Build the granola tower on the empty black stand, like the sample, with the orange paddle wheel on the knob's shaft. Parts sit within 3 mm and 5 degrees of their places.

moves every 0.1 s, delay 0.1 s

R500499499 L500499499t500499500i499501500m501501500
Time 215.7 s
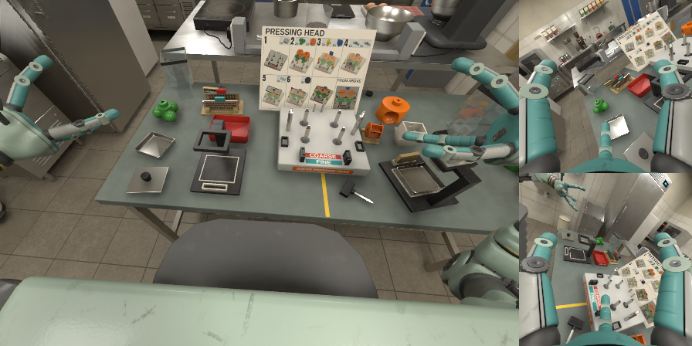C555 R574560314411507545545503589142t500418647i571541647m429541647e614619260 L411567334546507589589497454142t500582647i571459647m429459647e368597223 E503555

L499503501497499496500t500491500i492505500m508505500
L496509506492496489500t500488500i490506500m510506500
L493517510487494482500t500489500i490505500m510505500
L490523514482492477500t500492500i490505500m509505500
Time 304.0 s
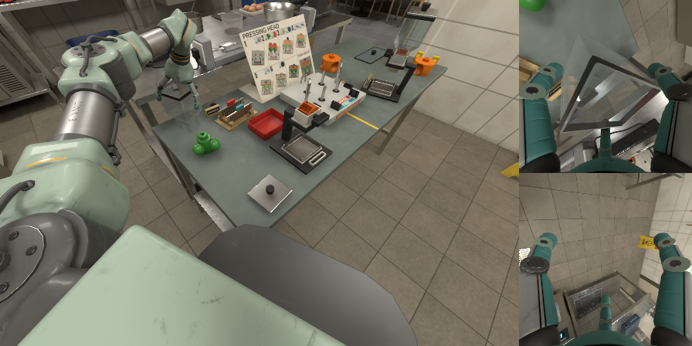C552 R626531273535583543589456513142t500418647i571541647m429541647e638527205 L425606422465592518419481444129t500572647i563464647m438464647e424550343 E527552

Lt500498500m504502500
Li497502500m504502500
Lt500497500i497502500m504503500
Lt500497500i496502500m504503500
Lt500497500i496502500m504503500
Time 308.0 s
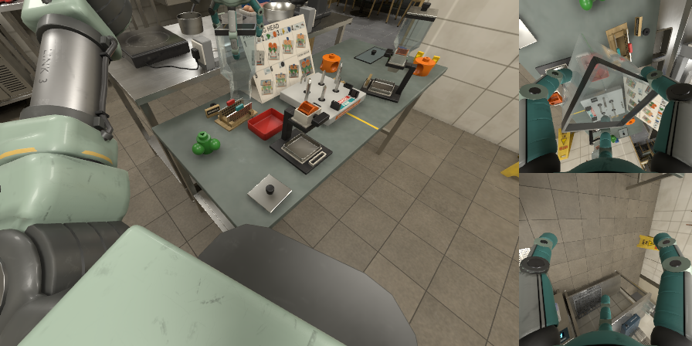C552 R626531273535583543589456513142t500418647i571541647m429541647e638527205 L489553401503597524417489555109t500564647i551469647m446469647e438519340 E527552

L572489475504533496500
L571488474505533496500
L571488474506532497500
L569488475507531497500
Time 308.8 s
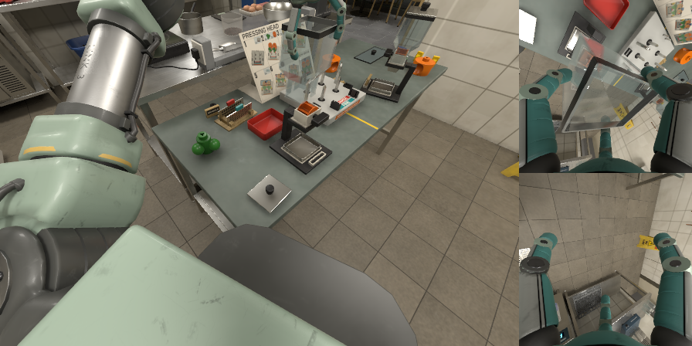C552 R626532273535583543589456513142t500418647i571541647m429541647e638527205 L533548387525593525468483593109t500564647i551469647m446469647e458518341 E527552

L516518493502507499500
L504515497
hold
hold
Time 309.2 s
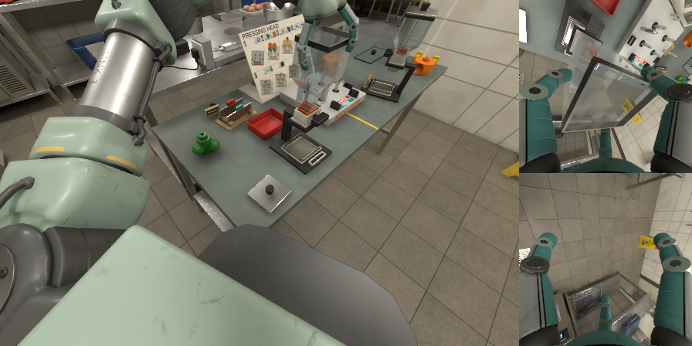C552 R626532273535583543589456513142t500418647i571541647m429541647e638527205 L539554385528593525476481595109t500564647i551469647m446469647e462521342 E527552

hold
hold
L499498499
hold
L497498500
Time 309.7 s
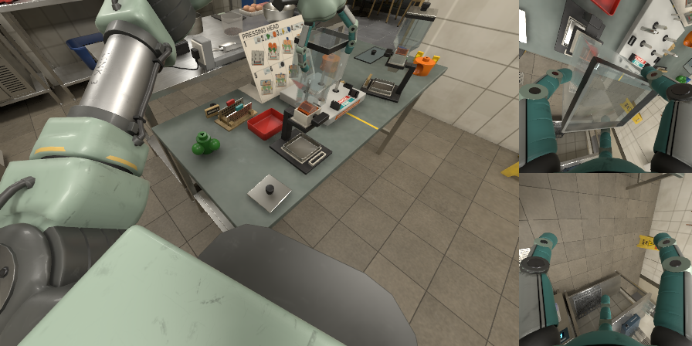C552 R626532273535583543589456513142t500418647i571541647m429541647e638527205 L539554385528593525476481595109t500564647i551469647m446469647e461522342 E527552

L496499500501501499500i473518497m531522496
L495500500
L496503500
L497505500
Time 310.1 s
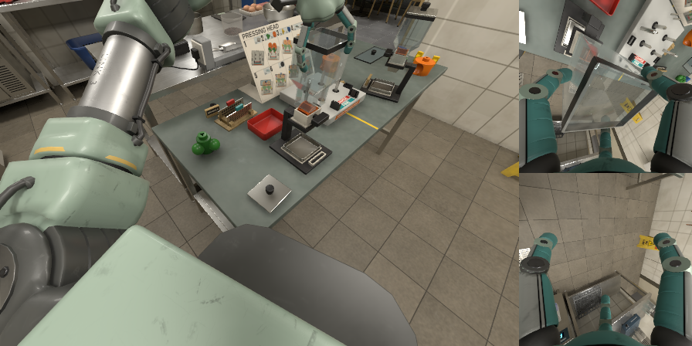C552 R626532273535583543589456513142t500418647i571541647m429541647e638527205 L539554385529592525477481595109t500564647i552470647m446469647e461522343 E527552

L499506499
L499506499
L499506499
L498506499
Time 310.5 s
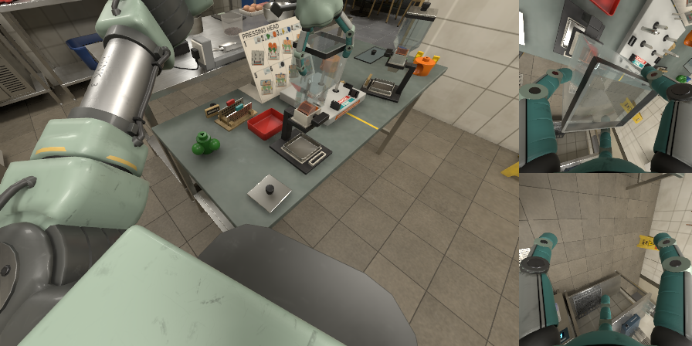C552 R626532273535583543589456513142t500418647i571541647m429541647e638527205 L539557385529592526477481595109t500564647i552470647m446469647e460524343 E527552

L498506499
L498506499
L498506499
L498506499
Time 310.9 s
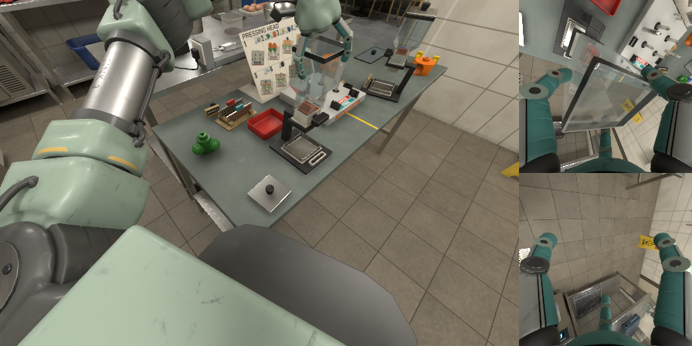C552 R626531273535583543589456513142t500418647i571541647m429541647e638527205 L539559386529592526477481595109t500564647i552470647m446469647e459525344 E527552

L498506499
L499506499
L499506499
L499506499
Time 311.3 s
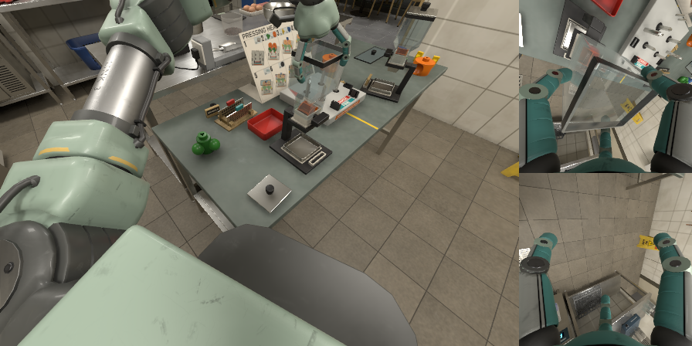C552 R626531273535583543589456513142t500418647i571541647m429541647e638527205 L538562386529592525477481595109t500564647i552470647m446469647e459527344 E527552

L499506499
L499506499
L499506499
L498506499
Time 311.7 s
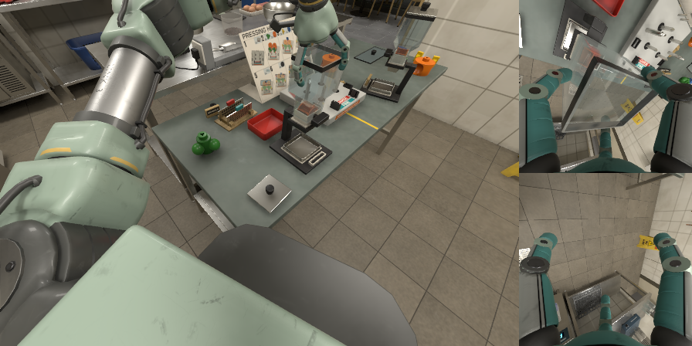C552 R626531273535583543589456513142t500418647i571541647m429541647e638527205 L539564386529592525477481595109t500564647i552470647m446469647e458528345 E527552

L498506499
L498506499
L498506499
L498504499
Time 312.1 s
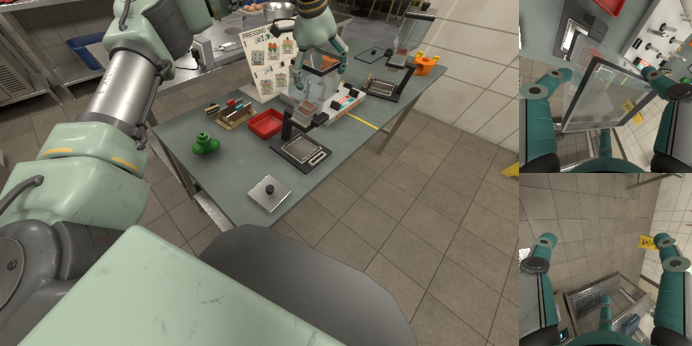C552 R626531273535583543589456513142t500418647i571541647m429541647e638527205 L539567385529592525477481595109t500564647i552470647m446469647e458530345 E527552

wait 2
Lt500478500i475516498m528520498
Lt500490501i489507501m512509501
Lt500501500i501500500m499500500
L498498499t500502500i501499500m499499500
Lt500503500i502499500m498499500
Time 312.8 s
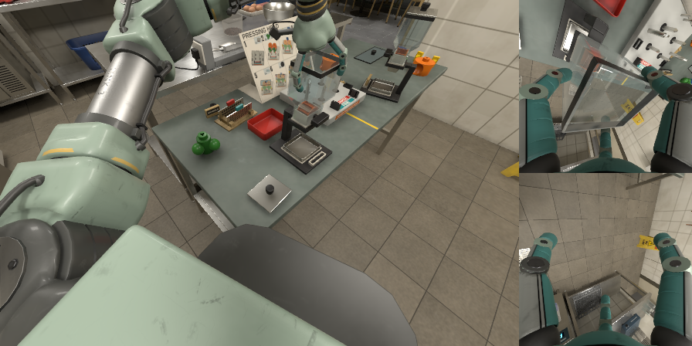C552 R626532273535583543589456513142t500418647i571541647m429541647e638527205 L538568386529592525477481595112t500566647i553469647m444468647e457531346 E527552

L498496498t500503500i503498500m497498500
L496491497t500508500i510495500m492495500
L494484495m493496500
L491474492t500504500
L488465490
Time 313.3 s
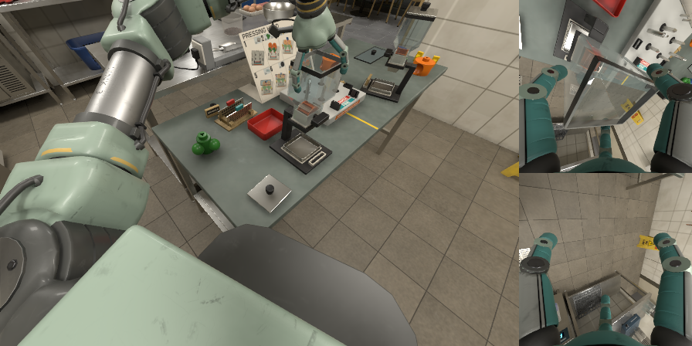C552 R626532273535583543589456513142t500418647i571541647m429541647e638527205 L538566385529592526477481595129t500574647i561465647m437464647e457530345 E527552

L487458489
L488456489
L490460491
L492466493
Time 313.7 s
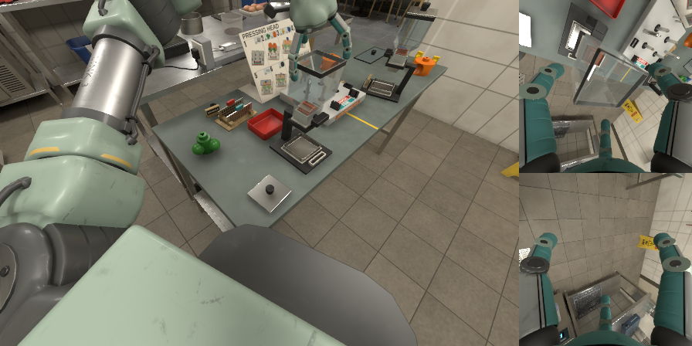C552 R626531273535583543589456513142t500418647i571541647m429541647e638527205 L535555382529592526477481595132t500575647i563464647m436463647e455523343 E527552

L495477495
hold
hold
hold
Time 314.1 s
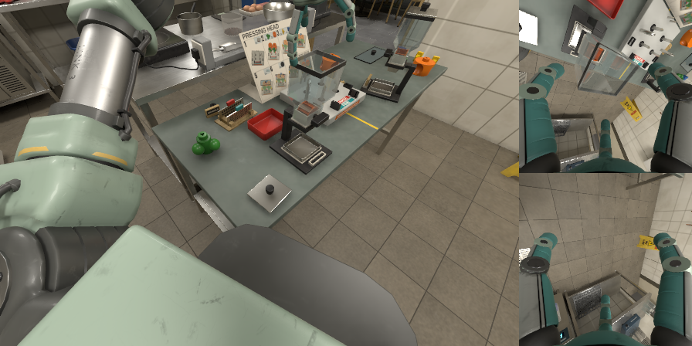C552 R626532273535583543589456513142t500418647i571541647m429541647e638527205 L533546380529592526477481595132t500575647i563464647m436463647e455518341 E527552

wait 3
L497499500
L496499500
hold
hold
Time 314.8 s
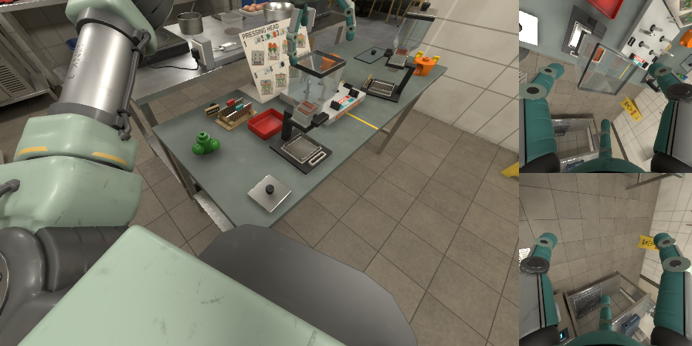C552 R626532273535583543589456513142t500418647i571541647m429541647e638527205 L533546381529592526477481595132t500575647i563464647m436463647e455517341 E527552

hold
hold
L494505491503500500500t500491500i494503500m507504500
L489511481505501500500t500488500i491505500m510506500
L481520467509502500500t500489499i491505499
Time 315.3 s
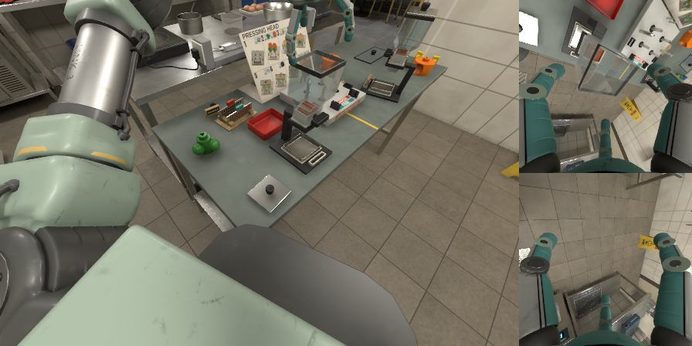C552 R626532273535583543589456513142t500418647i571541647m429541647e638527205 L532547380529592527477480595124t500570647i560465647m439465647e454517341 E527552

L475527456510504500500t500493499i492505499m509505499e459521505
L470534446511505500500t500496500i491505500m510506500
L467538440510506500500t500496500i490506500m510506500
L466541438509507501500t500494500i490506500m511506500
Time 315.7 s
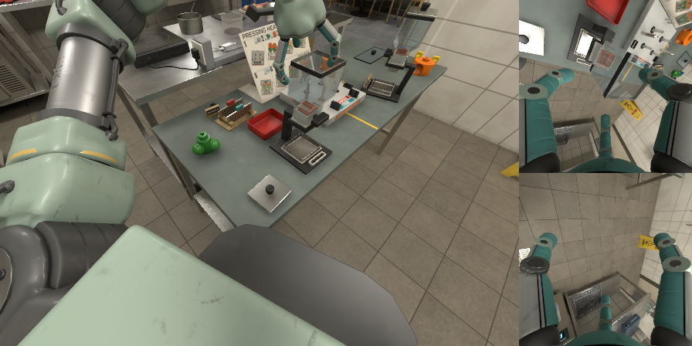C552 R626531273535583543589456513142t500418647i571541647m429541647e638527205 L525555367530588536480469593100t500561646i550471647m451472647e442523342 E527552

L466545438506507502500t500492500i490506500m510506500
L468549441504508503500t500491500i490506500m510506500
L471555446501509504500t500492500i490506500m510506500
L475562455498510504500t500492500i490506500m510506500
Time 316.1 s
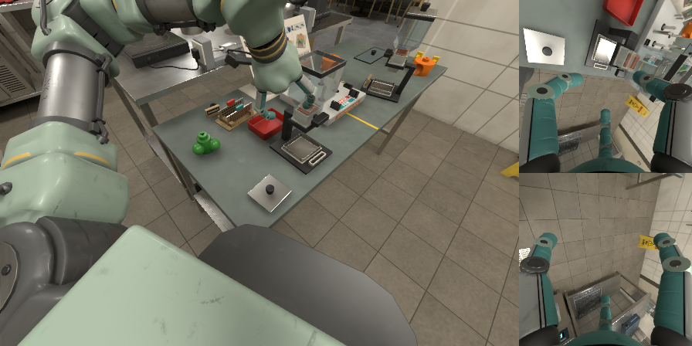C552 R626531273535583543589456513142t500418647i571541647m429541647e638527205 L515570348531586540488462592076t500551646i538478647m462478647e431529342 E527552

L479568464496511505500t500488500i489506500m511506500
L485574475493511505500t500488500i494503500m506503500
L490577484491512505500t500488500i495503500m505503500
L494576492488512505500t500488500i497502500m503502500e490548501
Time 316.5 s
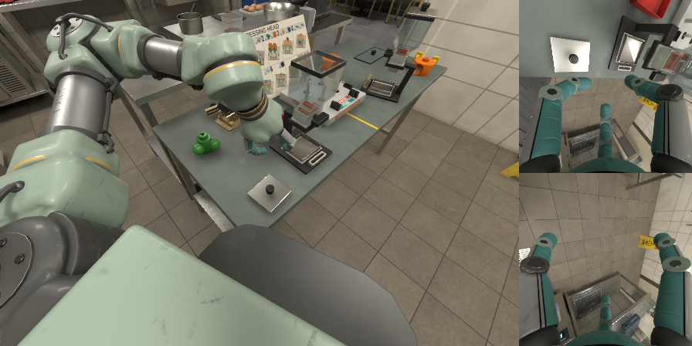C552 R626531273535583543589456513142t500418647i571541647m429541647e638527205 L509591337531589533500465594052t500538646i528484647m473484647e426540344 E527552

Re500501502 L497573497487512504500t500496499i491505498m508505498e490545499
L498565500487511504500t500498500i498501500m501501500
L499556500488510503500t500496499i495503498m505503498
L499545500492507502500t500488497i489506495m511506495
